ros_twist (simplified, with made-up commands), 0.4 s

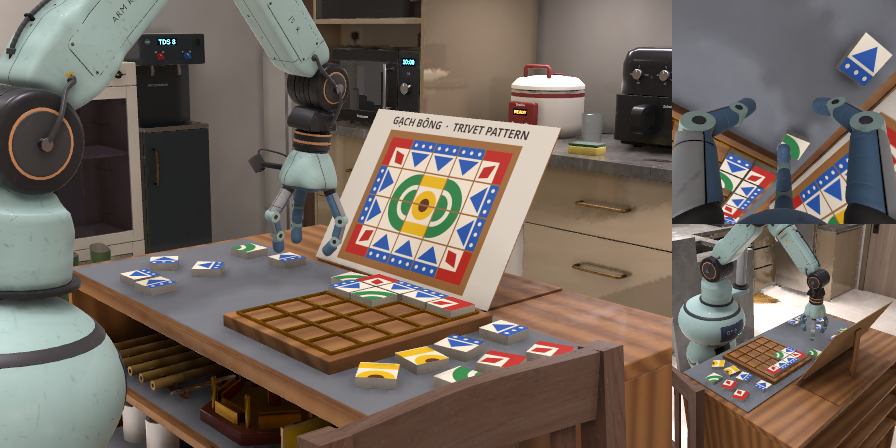R 466 113 78, -9 7 -99, 100 5 -8, 73, tips 0 -44 147, 38 22 146, -39 22 147. Base. Camera -385 -1038 418, 61 76 -21, 78 -63 0

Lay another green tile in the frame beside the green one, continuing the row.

twist: {linear: {x: 0.032, y: 0.270, z: -0.001}, angular: {x: -0.08, y: -0.09, z: 0.04}}
gripper: {position: 0.073}
thumb: {thumb_x: 0.000, thumb_y: 0.000, thumb_z: 0.000}
index: {index_x: 0.000, index_y: 0.000, index_z: 0.000}
middle: {middle_x: 0.000, middle_y: 0.000, middle_z: 0.000}
cmd_vel: {linear: {x: 0.000, y: 0.000}, angular: {z: 0.000}}
